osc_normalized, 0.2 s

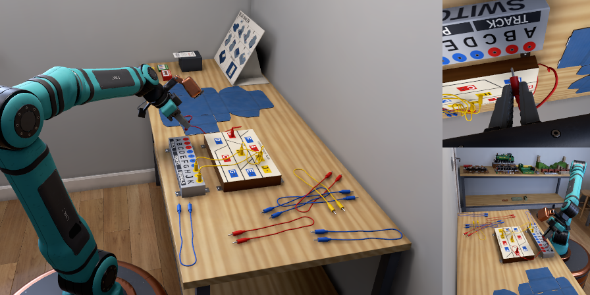R 482 261 921, 61 -7 -79, 11 99 0, 10. Camera 20 -981 1604, 37 78 -51, 90 -43 1

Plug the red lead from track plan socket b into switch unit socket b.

[0.039, 0.014, -0.094, 0.000, 0.000, 0.000, 1.00]
